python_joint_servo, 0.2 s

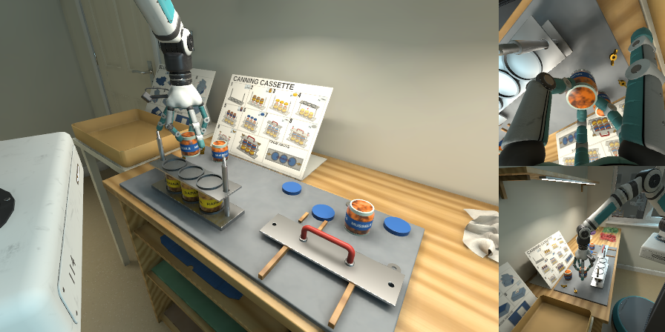R joints -53 42 90 0 48 32, 420 477 965, 0 1 -100, 94 35 0, 46, tips 0 -31 147, 102 -33 138, 18 25 147, -18 25 147, -101 -33 139. Torso joints 753. Base. Camera 227 -247 1252, 43 76 -48, 87 -49 -1
arm.servo_j([-0.922, 0.726, 1.572, 0.003, 0.834, 0.567])
arm.gripper.move(0.046)
arm.move_thumb(0.000, -0.031, 0.147)
arm.move_index(0.102, -0.033, 0.138)
arm.move_middle(0.018, 0.025, 0.147)
arm.move_ring(-0.018, 0.025, 0.147)
arm.move_little(-0.101, -0.033, 0.139)
torso.move(0.753)
base.move(0.000, 0.000, 0.000)

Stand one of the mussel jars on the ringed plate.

arm.servo_j([-0.924, 0.571, 1.692, 0.003, 0.875, 0.570])
arm.gripper.move(0.031)
arm.move_thumb(0.000, -0.025, 0.145)
arm.move_index(0.100, -0.032, 0.140)
arm.move_middle(0.015, 0.020, 0.145)
arm.move_ring(-0.015, 0.020, 0.144)
arm.move_little(-0.100, -0.032, 0.140)
